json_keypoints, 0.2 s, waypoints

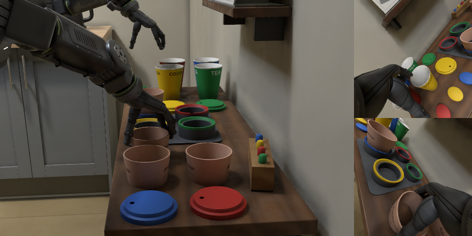R 479 -183 48, 0 0 -100, 87 49 0, 81, tips 12 -14 102, 18 89 104, 3 82 105, -10 80 102, -24 81 89. L 484 333 172, 0 0 -100, -97 26 0, 81, tips 13 10 103, 18 -89 104, 3 -90 105, -11 -90 102, -24 -88 86. Base. Camera 472 -1075 370, 7 95 -30, 100 -8 -1
{"right": {"points": [478.6, -182.5, 167.8, 434.8, -207.6, 47.9, 522.3, -158.0, 47.7], "thumb": [12.4, -14.3, 101.8], "index": [18.0, 88.8, 104.3], "middle": [3.2, 82.5, 105.0], "ring": [-10.5, 80.3, 102.4], "little": [-23.8, 81.3, 89.3]}, "left": {"points": [484.1, 333.1, 291.5, 435.5, 346.1, 171.5, 532.8, 320.3, 171.5], "thumb": [12.7, 10.4, 103.3], "index": [17.7, -89.0, 104.2], "middle": [3.3, -89.5, 105.2], "ring": [-10.5, -90.1, 102.1], "little": [-23.7, -87.9, 85.7]}, "base": [0.0, 0.0, 0.000]}

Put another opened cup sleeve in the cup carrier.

{"right": {"points": [479.0, -172.9, 197.8, 439.2, -195.6, 77.7, 519.5, -150.1, 77.9], "thumb": [12.2, 0.4, 105.7], "index": [17.0, 81.9, 106.3], "middle": [3.2, 78.5, 105.0], "ring": [-10.3, 77.5, 102.8], "little": [-23.7, 81.4, 89.6]}, "left": {"points": [485.0, 333.8, 291.4, 435.6, 346.0, 171.6, 533.0, 321.1, 171.1]}, "base": [-0.1, 0.2, 0.000]}
